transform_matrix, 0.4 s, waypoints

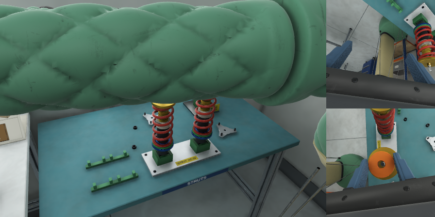R 559 196 367, -13 48 -87, 97 26 0, 50. L 546 641 384, -44 -25 -86, 50 -87 0, 110. Camera -136 605 744, 79 -27 -55, -31 -95 2
right matrix: -0.226 0.965 -0.131 0.559 0.835 0.261 0.484 0.196 0.501 0.000 -0.865 0.367; gripper: 0.050
left matrix: 0.747 0.501 -0.438 0.546 0.432 -0.866 -0.253 0.641 -0.506 -0.001 -0.863 0.384; gripper: 0.110

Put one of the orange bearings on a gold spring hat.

right matrix: -0.225 0.966 -0.130 0.559 0.835 0.260 0.485 0.195 0.502 0.001 -0.865 0.364; gripper: 0.041
left matrix: 0.747 0.502 -0.437 0.546 0.433 -0.865 -0.253 0.640 -0.505 0.000 -0.863 0.385
